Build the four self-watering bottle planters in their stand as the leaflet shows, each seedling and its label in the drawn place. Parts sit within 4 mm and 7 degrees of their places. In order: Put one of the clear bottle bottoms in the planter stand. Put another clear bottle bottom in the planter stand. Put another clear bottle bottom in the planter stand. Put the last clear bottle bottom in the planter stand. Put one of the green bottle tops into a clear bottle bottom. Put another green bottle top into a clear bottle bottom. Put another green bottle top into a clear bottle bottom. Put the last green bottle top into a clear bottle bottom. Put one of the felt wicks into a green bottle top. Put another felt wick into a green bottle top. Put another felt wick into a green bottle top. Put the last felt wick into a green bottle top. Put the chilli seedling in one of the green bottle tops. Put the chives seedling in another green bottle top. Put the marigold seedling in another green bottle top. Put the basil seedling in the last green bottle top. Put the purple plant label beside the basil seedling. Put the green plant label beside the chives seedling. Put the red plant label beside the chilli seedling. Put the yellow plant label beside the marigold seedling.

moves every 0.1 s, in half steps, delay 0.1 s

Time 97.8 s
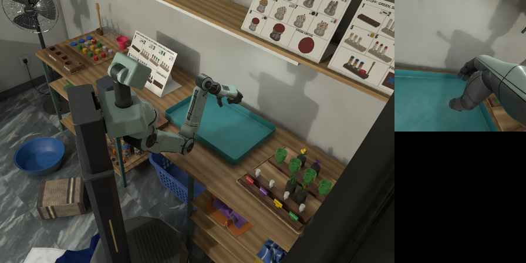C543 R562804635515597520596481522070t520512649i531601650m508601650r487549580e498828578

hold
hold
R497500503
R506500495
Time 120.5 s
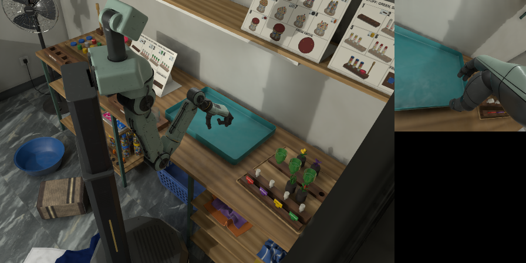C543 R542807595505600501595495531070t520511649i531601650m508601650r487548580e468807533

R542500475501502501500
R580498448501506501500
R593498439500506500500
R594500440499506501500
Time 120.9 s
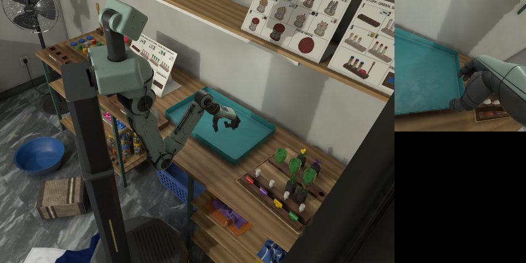C543 R556807586504600501596496528070t520511649i531601650m508601650r487548580e474806533

R593500441500506500500
R593502441499506499500
R593502441499506499500
R594502443500506500500
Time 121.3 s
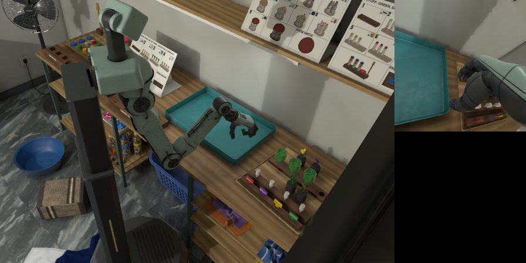C543 R577807573503600501597497524070t520511649i531601650m508601650r487548580e486803533

R594504443500506500500
R596504444499506499500
R594504446499506499500
R594506446499506499500
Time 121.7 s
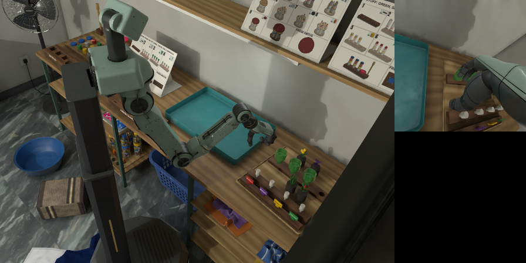C543 R596808562501600500598499521070t520511649i531601650m508601650r487548580e496800532

R596508444500506497500
R597508446500506497500
R596508447500506500500
R594508449500506500500
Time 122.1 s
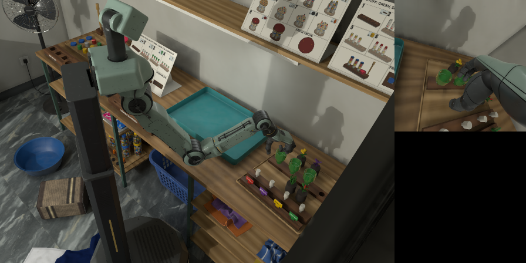C543 R617810550501600500599499516070t520511649i531601650m508601650r487548580e510792528

R597510449500506497500
R595510450500506497500
R587508453499506499500
R580508456
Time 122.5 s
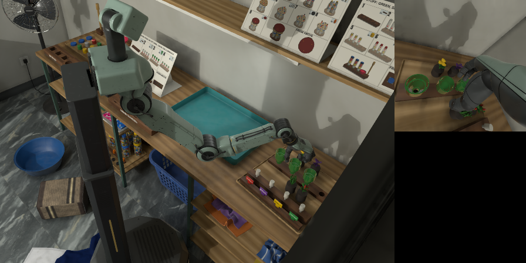C543 R638813539499600501599501512070t520511649i531601650m508601650r487548580e525781525

R571508465500504497500
R559506470500504497500
R539504480
R517502492499502496500
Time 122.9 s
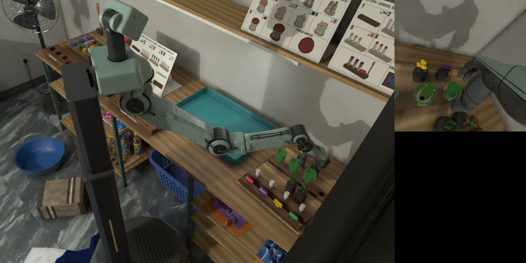C543 R653814531499600500600501510070t520511649i531601650m508601650r487548580e537767521

R503500500
hold
hold
hold
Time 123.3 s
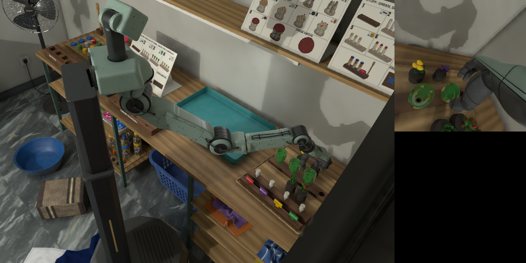C543 R654815531500600500600500509070t520511649i531601650m508601650r487548580e538765521

hold
hold
R500526500
R500552500t500502500i500499500m501498500
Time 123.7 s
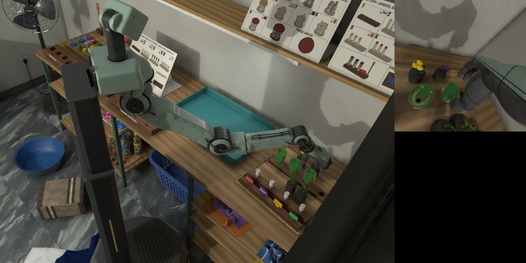C543 R654817531501600500600499509070t520511649i531601650m508601650r487548580e538766521

R500560500500500503500t500506500i500495500m501495500
R500550500t500509500i500492500m500491500
R500530500t500511500i500490500m500490500
Rt500501500i500499500m500499500
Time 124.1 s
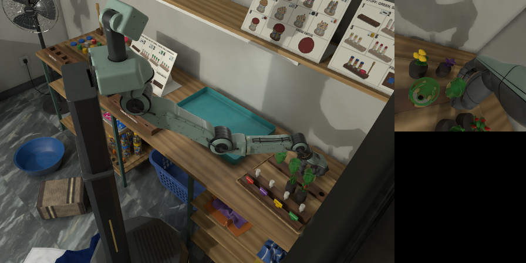C543 R654828531499600500600501509055t520519649i531593650m508593650r487548580e539765521

Rt500505499i500498499m500498499r500501498
Rt500510498i499497499m500496498r500500496
Rt500512498i499495499m500494498
Rt500512499i499494500m500493499r500500496
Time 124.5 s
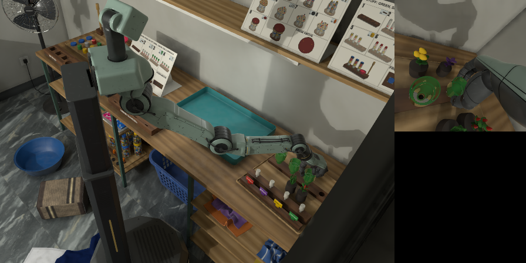C543 R654828531499600500600501509052t520521648i531592650m508593649r487548577e539765521

Ri500493500m500492499r500500497
Rr500500497
Rr500501497
hold
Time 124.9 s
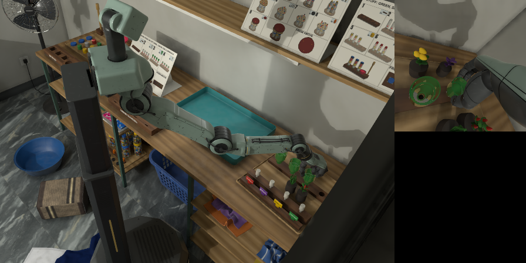C543 R654828531499600500600501509051t520521649i531591650m508591650r487549572e539765521

Rt501513498i499495499r500501497
hold
R500496500r500501497
R500482500
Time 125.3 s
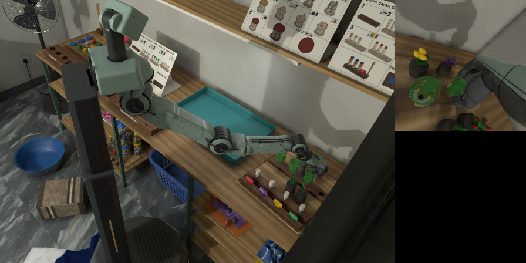C543 R654827531499600500600501509051t520521649i531591650m508591650r487550569e539765521

R500462500
R497438503t501512498r500502499
R490422507
R474418519500498500500
